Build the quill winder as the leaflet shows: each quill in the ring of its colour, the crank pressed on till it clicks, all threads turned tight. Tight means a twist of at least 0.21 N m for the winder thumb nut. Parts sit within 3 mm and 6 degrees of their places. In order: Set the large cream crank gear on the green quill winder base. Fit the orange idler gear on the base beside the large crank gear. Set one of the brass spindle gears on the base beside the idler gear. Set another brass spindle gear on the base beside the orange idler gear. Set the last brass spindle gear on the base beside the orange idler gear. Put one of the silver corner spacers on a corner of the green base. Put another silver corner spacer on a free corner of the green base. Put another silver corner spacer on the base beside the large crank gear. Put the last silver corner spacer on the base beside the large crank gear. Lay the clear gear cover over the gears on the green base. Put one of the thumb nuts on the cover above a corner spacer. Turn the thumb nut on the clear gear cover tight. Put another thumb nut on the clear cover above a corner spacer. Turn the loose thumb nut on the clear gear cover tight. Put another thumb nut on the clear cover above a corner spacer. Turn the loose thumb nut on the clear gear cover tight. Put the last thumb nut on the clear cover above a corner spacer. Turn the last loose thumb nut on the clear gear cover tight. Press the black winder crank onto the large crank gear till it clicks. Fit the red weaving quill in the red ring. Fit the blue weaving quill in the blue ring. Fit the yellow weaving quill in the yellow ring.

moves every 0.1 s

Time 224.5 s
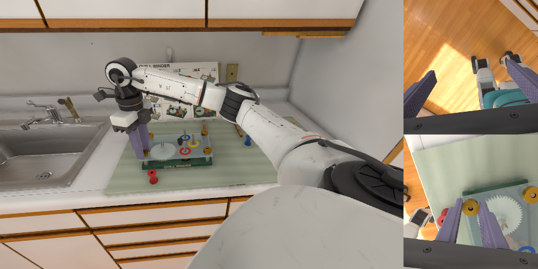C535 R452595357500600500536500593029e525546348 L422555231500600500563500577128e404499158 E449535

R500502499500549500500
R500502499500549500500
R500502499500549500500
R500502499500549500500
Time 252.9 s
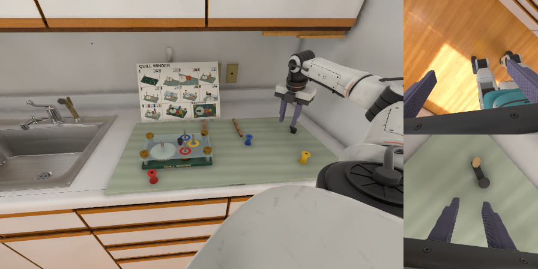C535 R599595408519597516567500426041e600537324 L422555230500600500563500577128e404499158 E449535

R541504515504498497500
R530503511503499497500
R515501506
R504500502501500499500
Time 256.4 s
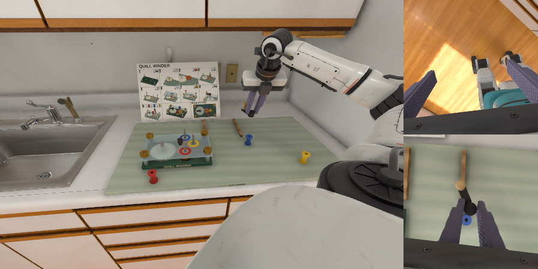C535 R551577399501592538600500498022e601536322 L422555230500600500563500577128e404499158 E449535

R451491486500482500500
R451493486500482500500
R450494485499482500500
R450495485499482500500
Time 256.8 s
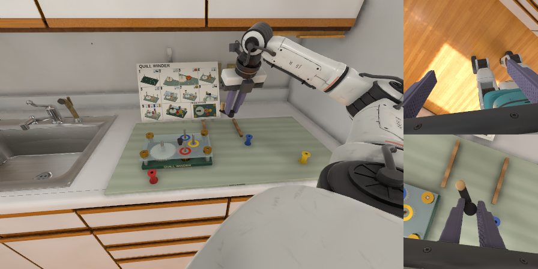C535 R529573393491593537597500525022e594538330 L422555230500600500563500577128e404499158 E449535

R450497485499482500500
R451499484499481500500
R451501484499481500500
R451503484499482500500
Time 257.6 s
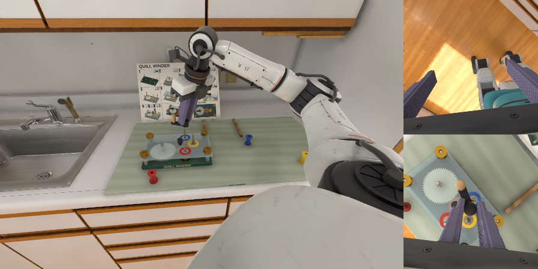C535 R483576378475594522565500576022e569541345 L422555230500600500563500577128e404499158 E449535

R452515484498483498500
R455517485498483498500
R464518488499486499500
R475516491500491499500
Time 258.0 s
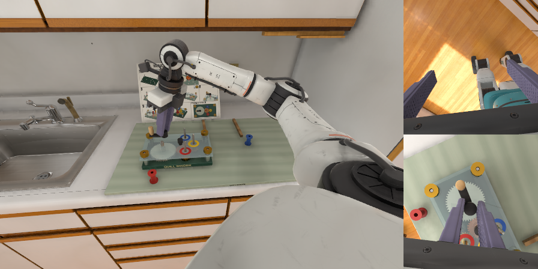C535 R465584372474595514547500588022e554544349 L422555230500600500563500577128e404499158 E449535

R488510496500495500500
R496505499
hold
hold
hold
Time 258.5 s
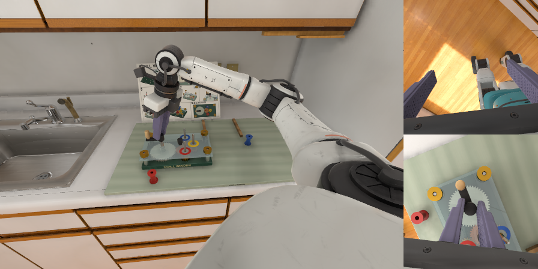C535 R463586372473595513544500590022e551545349 L422555230500600500563500577128e404499158 E449535

R501502500
R501505500500499500500
R501508500
R501509500
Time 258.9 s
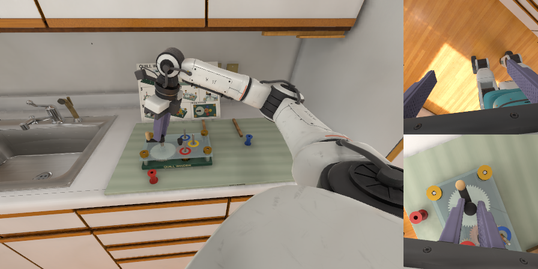C535 R463587372473595513543500590022e552545349 L422555230500600500563500577128e404499158 E449535

R500509500
R500508500
R500508500
R499508500
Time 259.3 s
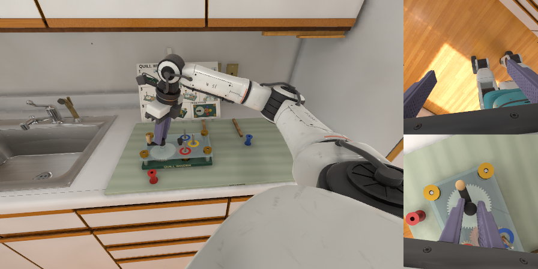C535 R463591372473595513543500590022e553547349 L422555231500600500563500577128e404499158 E449535

R499509500
R499512501
R499514501
R499516501
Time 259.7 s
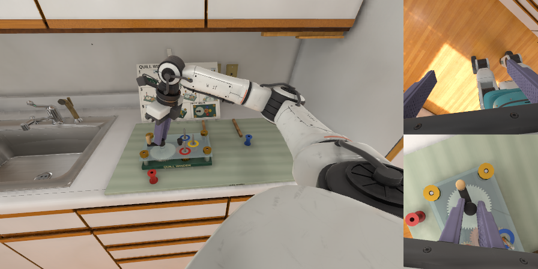C535 R463592372472595513543500590022e553547349 L422555231500600500563500577128e404499159 E449535

hold
hold
R500508500
R501500500
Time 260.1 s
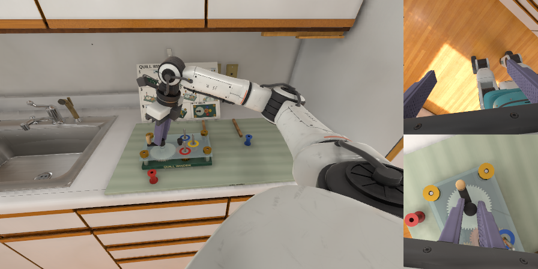C535 R463592372472595513543500590023e553547349 L422555231500600500563500577128e404499159 E449535

R501497500
R501495500
R501495500
hold
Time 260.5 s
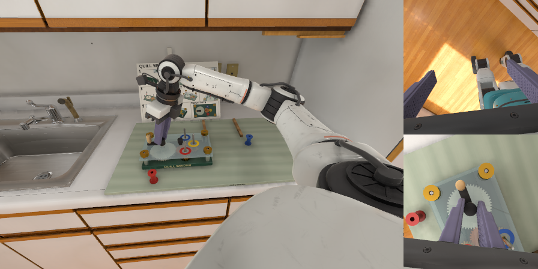C535 R463591372473595513543500590022e553547349 L422555230500600500563500577128e404499158 E449535

hold
R501496500500500500515
hold
hold
hold
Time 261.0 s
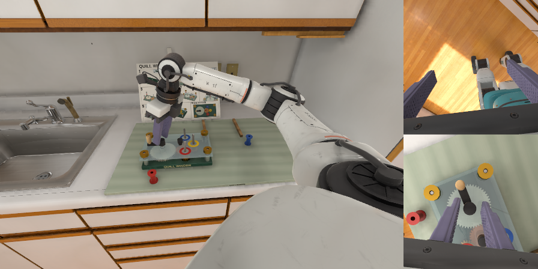C535 R463590372473595512543501590037e553546349 L422555231500600500563500577128e404499158 E449535

R500496499
R499486498
R499481488501501501500
R499484473502503503500
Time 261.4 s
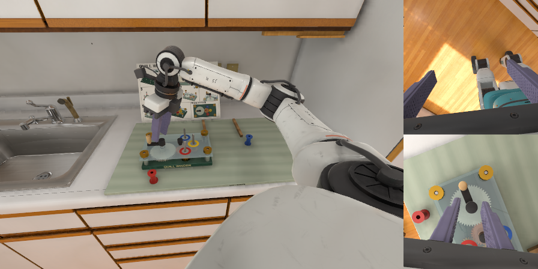C535 R463585369472595513544500590037e552545349 L422555230500600500563500577128e404499158 E449535

R499493463503504505500
R497503460503504505500
R496512459502504505500
R495518461502504505500e502503499
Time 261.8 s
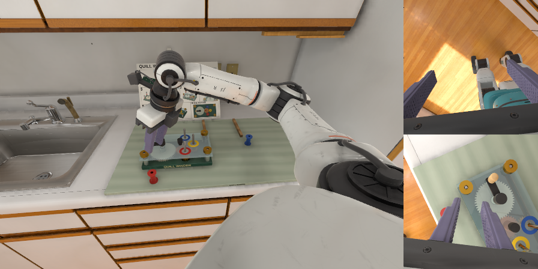C535 R462586352466592520549500587037e556546348 L422555230500600500563500577128e404499158 E449535

R496521468501504504500
R496519478501503503500
R497515487
R499507494
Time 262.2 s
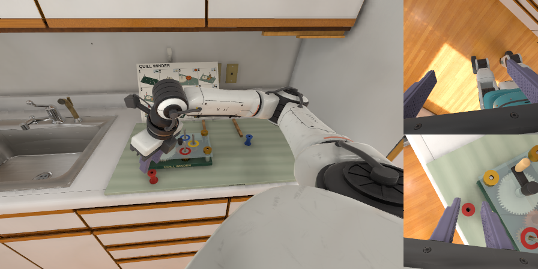C535 R460593342463590523553500585037e555548348 L422555230500600500563500577128e404499158 E449535

hold
hold
R500500501
hold
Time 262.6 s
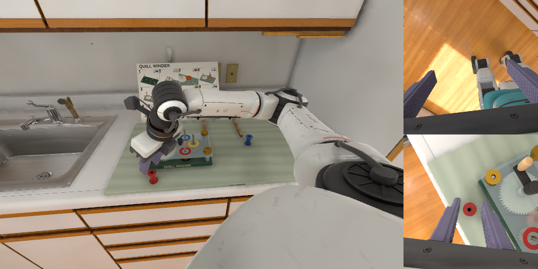C535 R460594342463590523553500585037e555548348 L422555230500600500563500577128e404499158 E449535

hold
R500501501
hold
hold
hold
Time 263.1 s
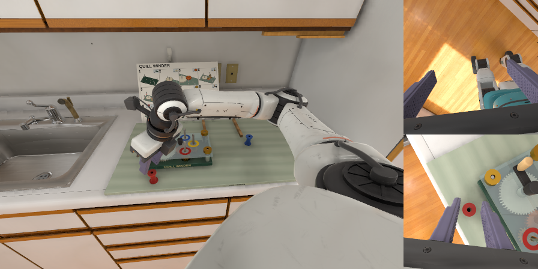C535 R460594342463590523553500585037e555548348 L422555230500600500563500577128e404499158 E449535

R500510500500500500504
R500518500
R500518500
R500513500
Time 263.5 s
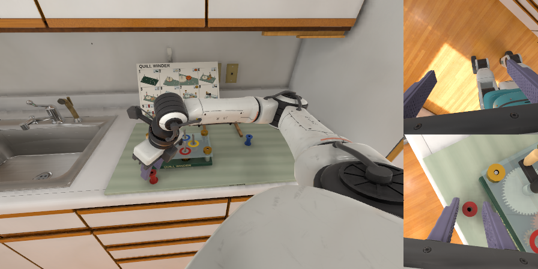C535 R460601342463590523553500585041e556550348 L422555230500600500563500577128e404499158 E449535

R500506500
hold
R500500500
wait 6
R500500499
hold
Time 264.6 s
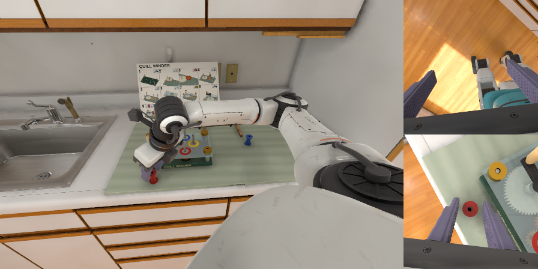C535 R460602342463590523553500585041e556551348 L422555230500600500563500577128e404499158 E449535

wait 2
R500500500500500500460
R499500500500500500460
R499500500500500500460
hold
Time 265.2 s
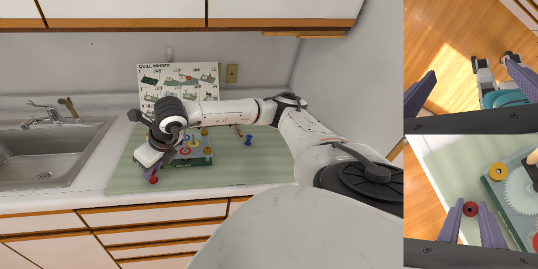C535 R460602342463590523553500585027e556551348 L422555230500600500563500577128e404499158 E449535

R501500500500500500490
R501500500500500500490
R502493501500500500490
R504481503500501501500
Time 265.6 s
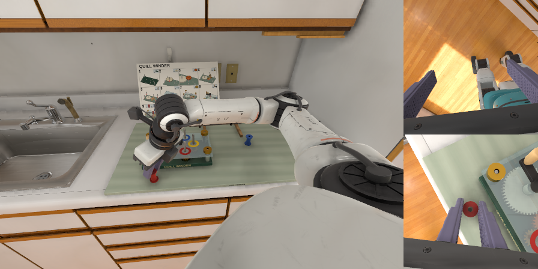C535 R461599342463590523553500585026e557551348 L422555230500600500563500577128e404499158 E449535

R509469506501503501500
R517460510501504501500
R523457516501506501500
R527458522501508501500
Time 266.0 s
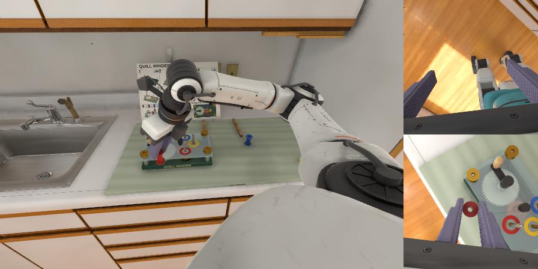C535 R469582348463589527560500580026e562545347 L422555230500600500563500577128e404499158 E449535

R530466528500510500500
R533476533499511499500
R531488532499510498500
R526499526499508498500
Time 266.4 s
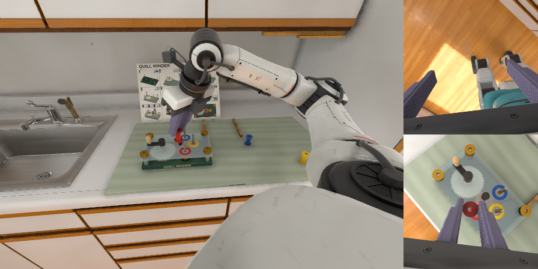C535 R482573361468590531571500571026e572541344 L422555230500600500563500577128e404499158 E449535

R517506517499505499500
R507505507
R501503501500501499500
hold
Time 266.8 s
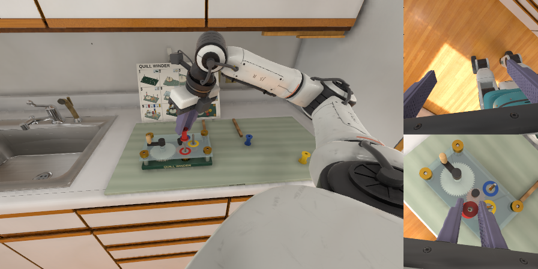C535 R485575364470590532573500568026e576541342 L422555230500600500563500577128e404499158 E449535

hold
hold
R500503500
R499506500
R500510500
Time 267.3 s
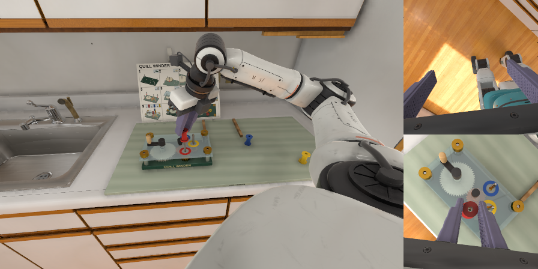C535 R485576364471590532573500568026e576541342 L422555230500600500563500577128e404499158 E449535

R500513500
R500518500
R500521500
R500519500
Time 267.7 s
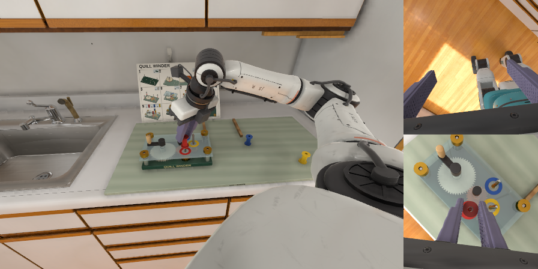C535 R485584364471590532573500568026e578542341 L422555230500600500563500577128e404499158 E449535

R500514500
R500509500
R500506500
hold
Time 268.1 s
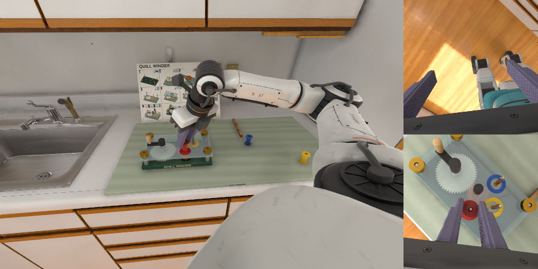C535 R485588364470590532573500568026e579543341 L422555230500600500563500577128e404499158 E449535

R500502500500500500500
hold
hold
R500502500500500500513
hold
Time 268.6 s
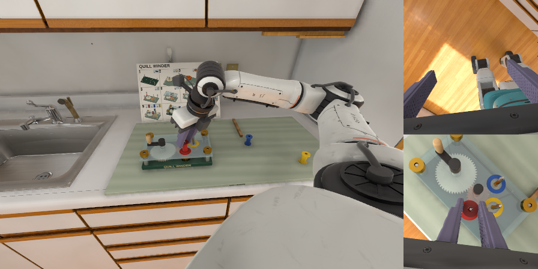C535 R485588364470590532573500568027e579543340 L422555231500600500563500577128e404499158 E449535

hold
R500501500
R501493500
R502482501
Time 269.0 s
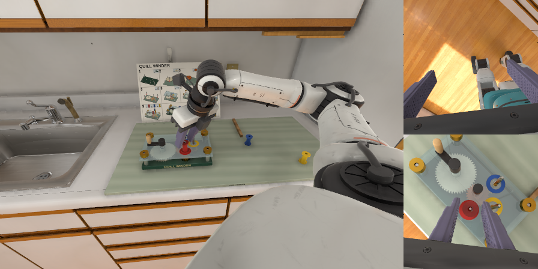C535 R486587364470590532573500568039e579543340 L422555230500600500563500577128e404499158 E449535

R511477505500504500500
R526478512500510500500
R539484518500514500500
R545494520500515500500
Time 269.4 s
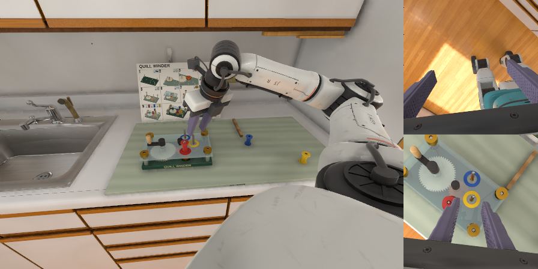C535 R498579370475590536583501556039e585540337 L422555230500600500563500577128e404499158 E449535

R547502521500516499500
R547506520500517499500e526494479
R547508520500517500500e526496477
R547510520500516500500
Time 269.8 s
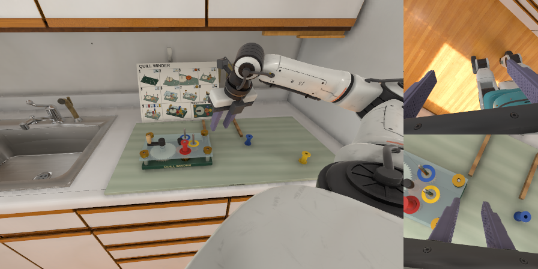C535 R519581378485590541594501533039e597537327 L422555231500600500563500577128e404499158 E449535

R546512520500516500500
R545514519500516499500
R545516519500515499500
R544518519500515500500
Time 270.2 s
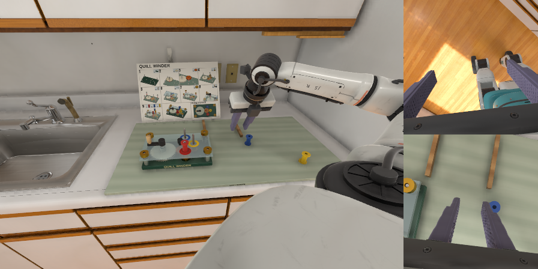C535 R539588387495590543600500510039e605534318 L422555230500600500563500577128e404499158 E449535

R539518516500514500500e509498487
R530516512501510499500e505500492
R517511507501506499500
R507505503500503500500
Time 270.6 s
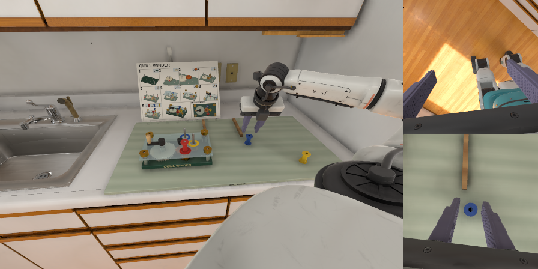C535 R550593391502590544600500497039e607533314 L422554230500600500563500577128e404499158 E449535

hold
hold
hold
R500510499
R500519499
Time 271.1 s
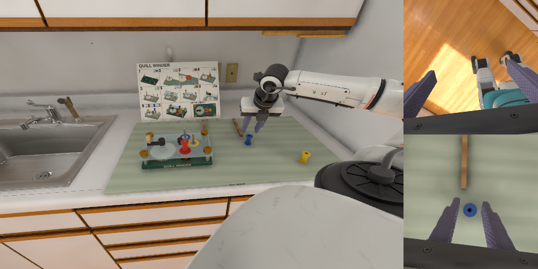C535 R551594391501590544600500496039e607533314 L422554230500600500563500577128e404499158 E449535

R500518500
R499512500
R500506500
R500502499
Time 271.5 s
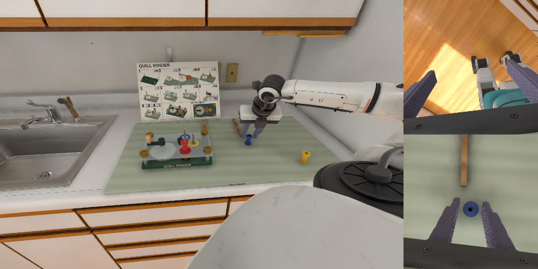C535 R551601391501590544600500496039e607532314 L422554230500600500563500577128e404499158 E449535

hold
hold
R500500500500500500460
hold
hold
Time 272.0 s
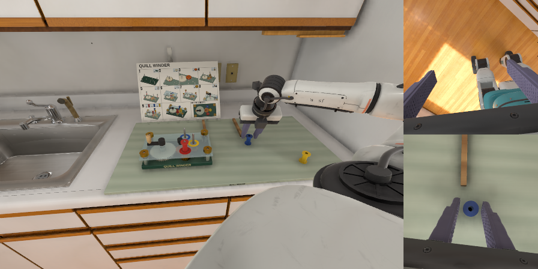C535 R551601391502590544600500496030e607532314 L422554230500600500563500577128e404499158 E449535

hold
R499498500
R494489500500498500500
R485480499500494500500
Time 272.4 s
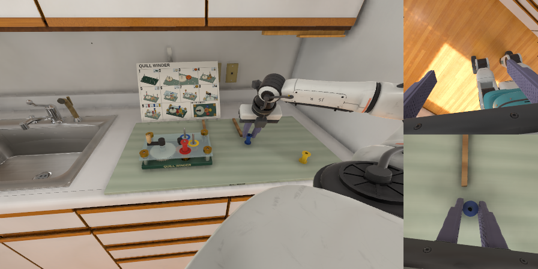C535 R550600391501590544600500496027e607532314 L422554230500600500563500577128e404499158 E449535

R470474497500490500500
R458471496500486500500
R452473495500484500500
R450475495500483500500
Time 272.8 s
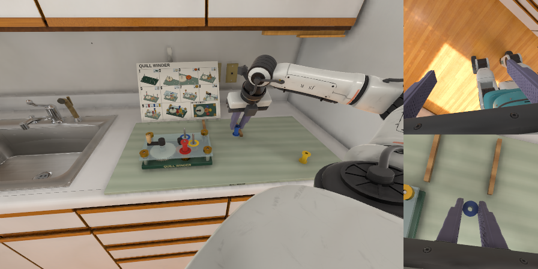C535 R536588390494590543599500514027e602535321 L422554230500600500563500577128e404499158 E449535

R449477495500483500500
R448480494500483500500
R447482494500482501500
R447484494500482501500
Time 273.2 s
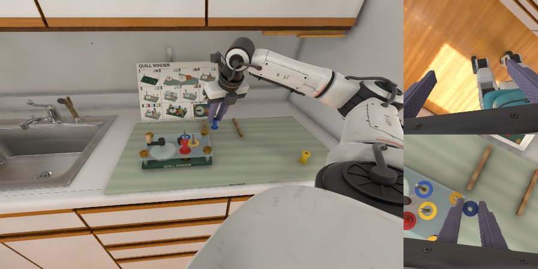C535 R510578387482590539590500543027e589539334 L422554230500600500563500577128e404499158 E449535

R446487494500482500500e464505524
R447490494501482500500e464502521
R456495495501485501500e471502515
R469500496500490501500e480503510
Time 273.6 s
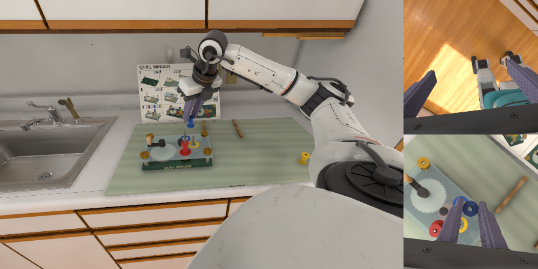C535 R488575384472590533577500564027e574542343 L422556230500600500563500577128e404499158 E449535

R484502498500495501500e491501505
R495502499500498500500
R500501500
hold
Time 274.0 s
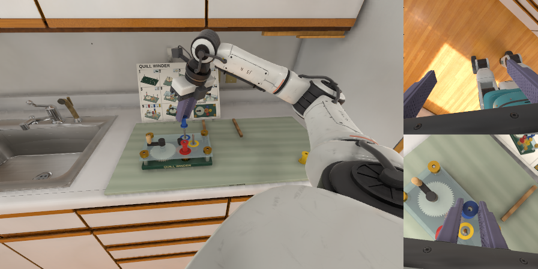C535 R484575384470590532573500568027e571542344 L422555230500600500563500577128e404499158 E449535

hold
hold
R501503500
R501506500
R500510500
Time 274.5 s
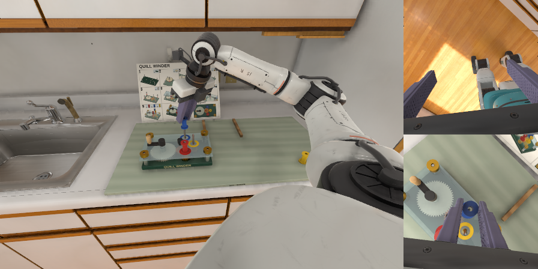C535 R484577384471590532573500568027e572542344 L422555230500600500563500577128e404499158 E449535

R500513500
R500518499
R500521500
R500519500
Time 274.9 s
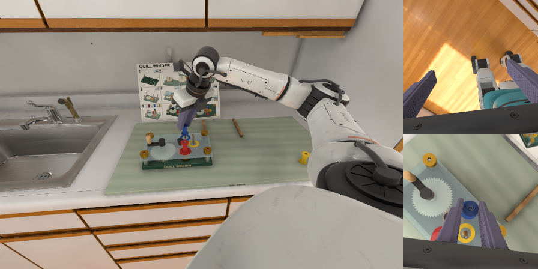C535 R484585384471590532573500568027e573543343 L422555230500600500563500577128e404499158 E449535

R500514500
R500510500
R500506500
R500503500
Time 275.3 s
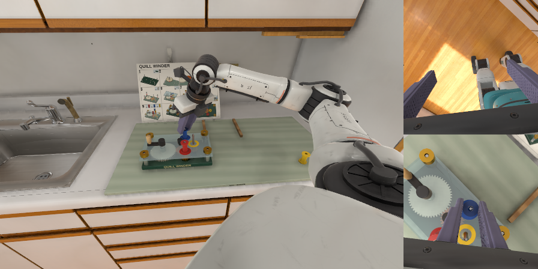C535 R484588384470590532573500568027e575544343 L422555231500600500563500577128e404499158 E449535

hold
hold
R500502500500500500512
hold
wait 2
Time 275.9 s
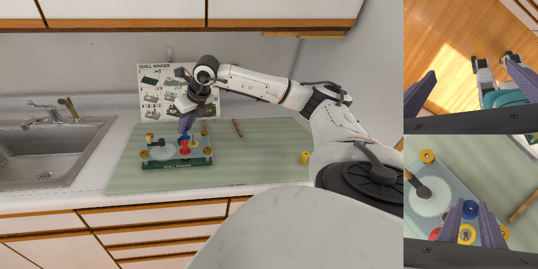C535 R484588384470590532573500568029e575544343 L422555231500600500563500577128e404499158 E449535

R500502500
hold
R502493499
R505482499500501500500
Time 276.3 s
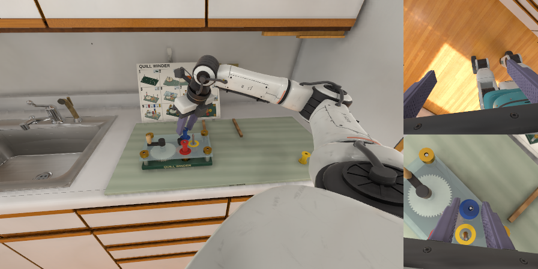C535 R484588384470590532573500568039e575543342 L422555230500600500563500577128e404499158 E449535

R516476498499506499500
R534478495499512499500
R547485493499515499500
R553494492498517499500
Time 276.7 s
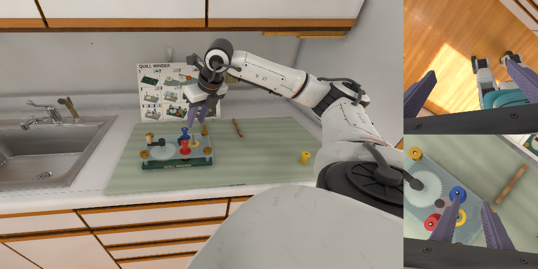C535 R495579382475590535581500558039e583541338 L422555230500600500563500577128e404499158 E449535

R554500492497518499500
R554502492498518498500
R554503491498518498500
R554505491497518499500e531496469
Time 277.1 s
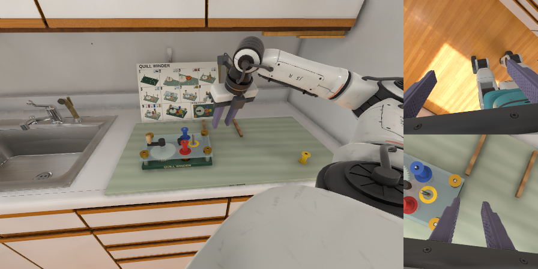C535 R521579378488592538595500531039e598536326 L422555230500600500563500577128e404499158 E449535

R554506491497518499500
R554506491497518499500
R554507490498518499500
R553508490498518500500
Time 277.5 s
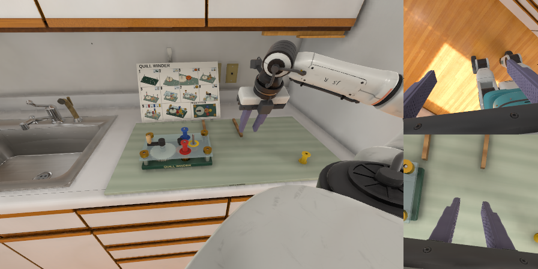C535 R545582374498593536600500504039e609534310 L422555230500600500563500577128e404499158 E449535

R553509490497518500500e518498464
R553509491497518500500e514501467
R553510491498517500500
R552511490498517500500
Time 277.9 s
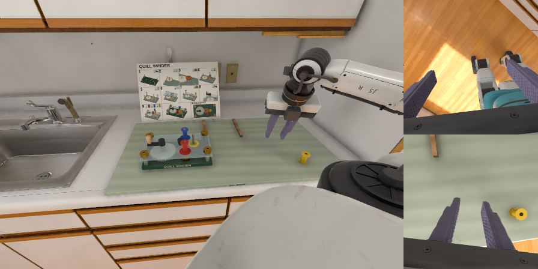C535 R566586370506594533598501480039e616533294 L422555230500600500563500577128e404499158 E449535

R552512490498518500500
R552514491498518500500e505501474
R546514491498515500500e504502477
R535513493499512500500e502501484
